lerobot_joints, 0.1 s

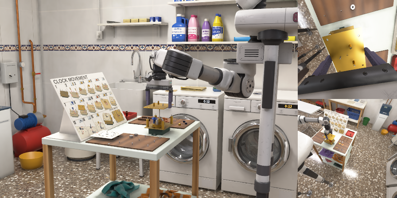R joints -64 105 78 128 71 89 27, 604 -16 126, 1 0 -100, 100 -4 1, 100. Torso joints 622. Base. Camera 53 1456 403, 37 -91 -16, -93 -38 0
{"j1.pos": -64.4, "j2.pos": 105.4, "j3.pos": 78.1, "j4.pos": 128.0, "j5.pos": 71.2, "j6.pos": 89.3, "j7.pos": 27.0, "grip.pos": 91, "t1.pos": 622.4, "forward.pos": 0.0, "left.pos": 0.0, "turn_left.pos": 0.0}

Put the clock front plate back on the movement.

{"j1.pos": -66.0, "j2.pos": 105.1, "j3.pos": 77.9, "j4.pos": 129.0, "j5.pos": 71.1, "j6.pos": 89.5, "j7.pos": 27.5, "grip.pos": 82, "t1.pos": 622.5, "forward.pos": 0.0, "left.pos": -0.2, "turn_left.pos": 0.0}
